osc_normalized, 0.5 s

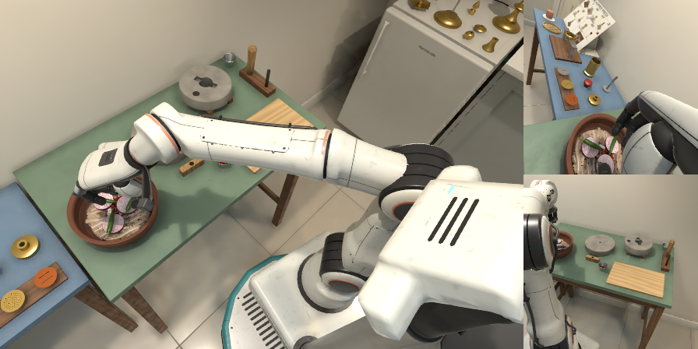R 442 393 160, 0 0 -100, 60 80 0, 33, tips 22 29 161, 22 105 165, 9 62 105, -14 57 93, -30 55 85. Base. Camera 8 381 886, 39 -37 -84, -55 -83 11

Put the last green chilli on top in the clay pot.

[-0.082, -0.080, 0.166, 0.000, 0.000, 0.000, -0.17, 0.019, -0.181, 0.047, -0.001, 0.186, 0.036, 0.000, 0.000, 0.000, 0.000, 0.000, 0.000, 0.000, 0.000, 0.000, 0.000, 0.000, 0.000]
